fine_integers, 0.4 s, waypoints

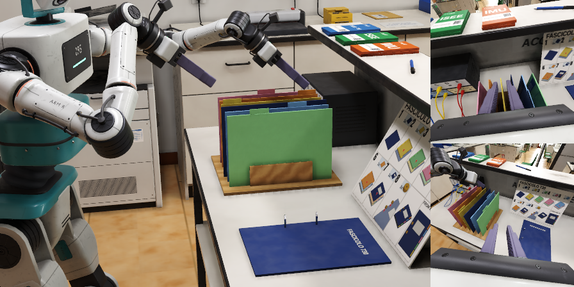R 477 -23 369, 63 43 -65, 52 -85 -5, 24. L 702 327 269, 71 15 -69, 23 -97 3, 24. Base. Camera 745 -1694 786, -14 93 -33, 99 14 -4
47655,-2281,36860,-25372,-6810,-11502,2424,70199,32695,26917,-28079,-3432,-12035,2441,0,0,0

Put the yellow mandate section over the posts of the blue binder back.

47698,-1402,37361,-25684,-6950,-11272,2424,70411,32924,26753,-27707,-3590,-11861,2442,-11,2,3
